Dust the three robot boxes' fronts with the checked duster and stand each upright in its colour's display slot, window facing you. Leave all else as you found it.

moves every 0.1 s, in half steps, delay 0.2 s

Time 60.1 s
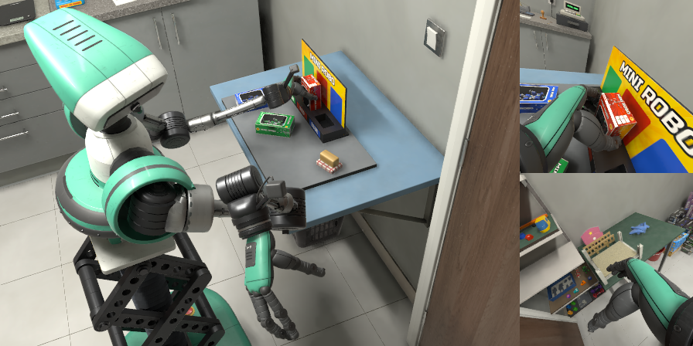C544 R502696371571567477455518413096t515488623i521606624m504606625r487607622l472604602e494728452 L517771627574560530534505406067t515495624i521413625m504414626r487414621l472416609e409761573

hold
hold
hold
Lt499497500i499502500m500501500
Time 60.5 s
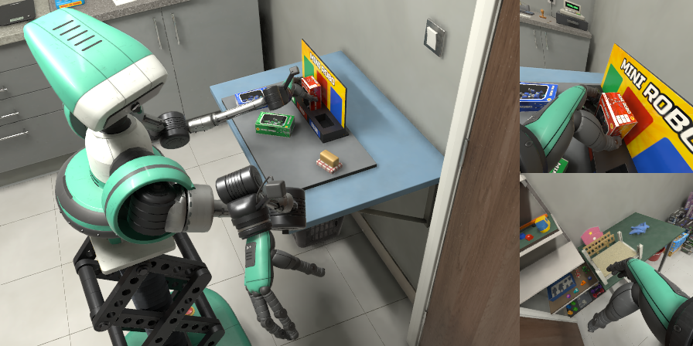C544 R501695371571567477455518413096t515488623i521606624m504606625r487607622l472604602e494728452 L517773627574560530534505406066t516495624i521413625m504414626r487414621l472416609e409761573

L500504500t499500500i500501500m500501500r500500501
Lt500501500i500499500m500499500r500499500l500499500
Lt500502500i500498500m500498500r500498500l500498500
Lt500502500i500497500m500497500r500497499l500498500
Lt500503500i500497500m500497500r500496500
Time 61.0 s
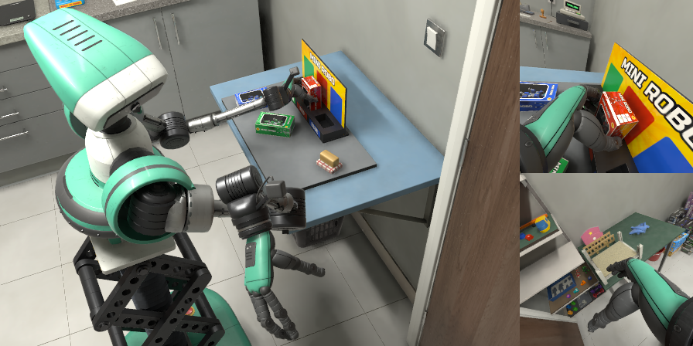C544 R502696371571567477455518413096t515488623i521606624m504606625r487607622l472604602e494728452 L517774627574560530534505406069t516496624i521412625m504412626r487413621l472415609e408762573

Lt499507500i500492500m500491500r500490500l501492498
Lt499509500i500490500m500490500r500490500l500489497
Lr500491500l500491497
Lr500496500l499493497
hold
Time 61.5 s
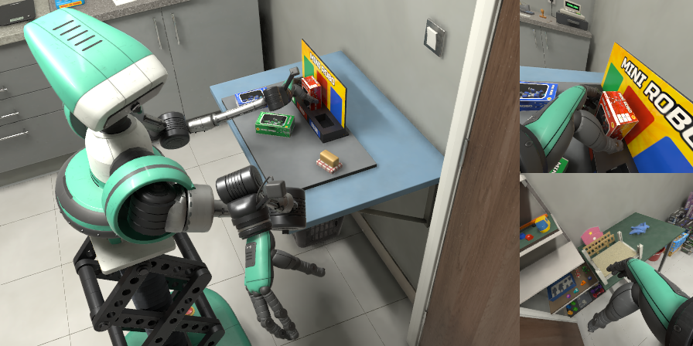C544 R502695371571567477455518413096t515488623i521606624m504606625r487607622l472604602e494728452 L517774627574560530534505406085t516503624i521403626m504404626r487404621l473407608e408762573

Lt500499500
hold
hold
L496496500
L490490497
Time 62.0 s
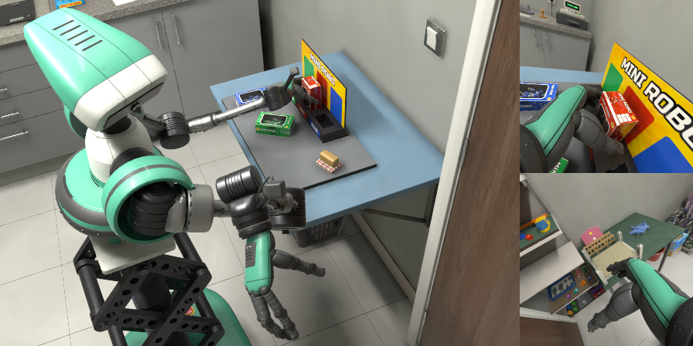C544 R502695371571567477455518413096t515488623i521606624m504606625r487607622l472604602e494728452 L517774627574560530534505406090t515506624i521400625m504401626r487400621l472400605e408762573

L474478492498500502500
L457464489498500504500
L448464500495498514500
L452476525490496531500
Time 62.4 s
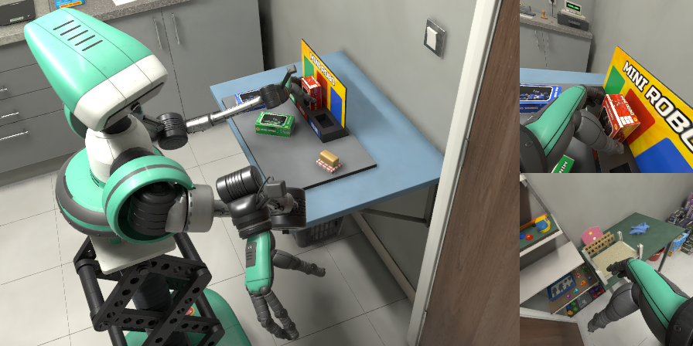C544 R502696371571567477455518413096t515488623i521606624m504606625r487607622l472604602e494728452 L514771626574561530534504406090t515506624i521400625m504401626r487400621l472400605e407762573

L461492545483494545500
L470508554478496553500e542450533
L472516554478500557500
L465514550480502557500
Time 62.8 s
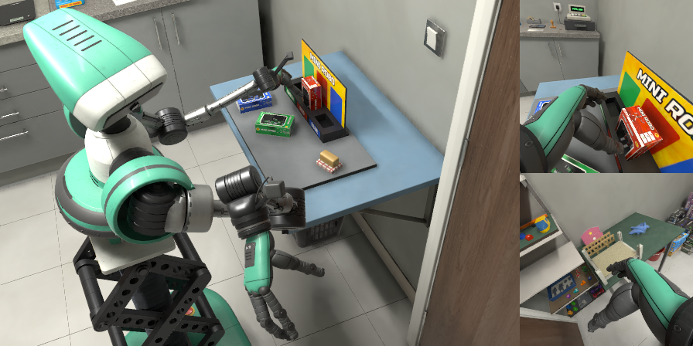C544 R501695371571567477455518413096t515488623i521606624m504606625r487607622l472604602e494728452 L504767632556579525536504407090t515506624i521400625m504401626r487400621l472400605e406760577

L453510543480504557500
L443508536480504557500
L436506534480504555500
L432506529480504555500
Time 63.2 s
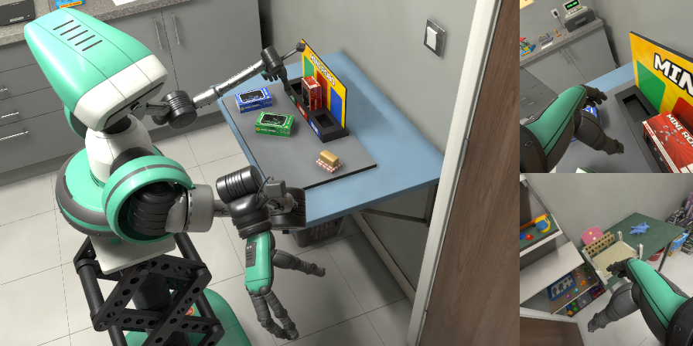C544 R502695371571567477455518413096t515488623i521606624m504606625r487607622l472604602e494728452 L494771641520597510533503406090t515506624i521400625m504401626r487400621l472400605e414749583

L434508526481504551500
L441514520483504543500
L457518513488504529500
L480518507495502516500
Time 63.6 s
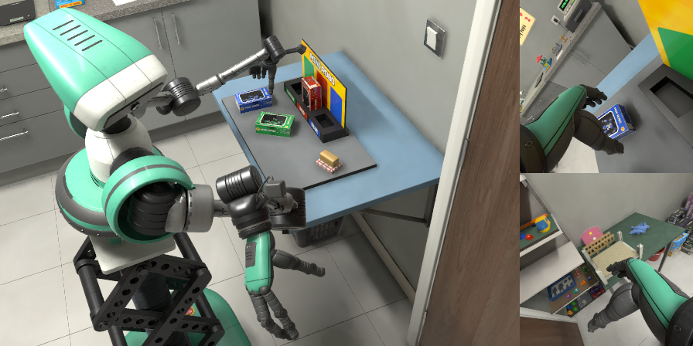C544 R502695371571567477455518413096t515488623i521606624m504606625r487607622l472604602e494728452 L479773646484599495530500405090t515506624i521400625m504401626r487400621l472400605e418740587

L494514502
hold
hold
L502500500
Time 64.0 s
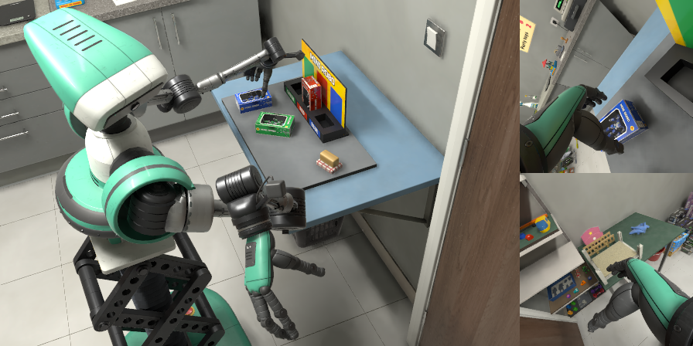C544 R502695371571567477455518413096t515488623i521606624m504606625r487607622l472604602e494728452 L474776647473596491529499404090t515506624i521400625m504401626r487400621l472400605e419738588

hold
L500500500
L498506500t500495500i500505500m500504500r500506500l500501500
L496516500l501504502
L494526500i500505500m500504500
L494536500t500496500i500501500m500501499
